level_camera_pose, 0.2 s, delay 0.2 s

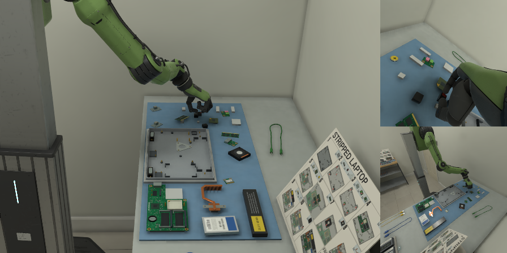R 73 933 1745, 3 100 -2, 100 -3 1, 5, tips 18 32 107, 18 59 109, 6 44 65, -10 42 58. Base. Camera 978, 2 49 87, 100 -4 0
R518733686503600498600497501005t500500500i500500500m500500500r500500500 B500500500

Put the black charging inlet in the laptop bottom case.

R518733685503600498600497501000t500503498i500496498 B485501412
